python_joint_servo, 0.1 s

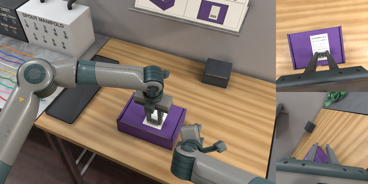R joints 126 44 -117 132 -127 70 -21, 645 -201 1018, 80 2 -60, -53 -46 -71, 36. L joints 115 7 -112 77 111 -75 66, 683 -20 949, 15 0 -99, 3 -100 0, 36. Torso joints 566. Base. Camera 111 -246 1785, 60 31 -74, 44 -90 -2
right.servo_j([2.204, 0.776, -2.050, 2.306, -2.217, 1.221, -0.360])
right.gripper.move(0.036)
left.servo_j([2.015, 0.125, -1.954, 1.352, 1.942, -1.317, 1.148])
left.gripper.move(0.036)
torso.move(0.566)
base.move(0.000, 0.000, 0.000)

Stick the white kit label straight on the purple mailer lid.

right.servo_j([2.202, 0.776, -2.050, 2.301, -2.217, 1.219, -0.362])
left.servo_j([2.003, 0.122, -1.960, 1.351, 1.938, -1.313, 1.147])
torso.move(0.565)
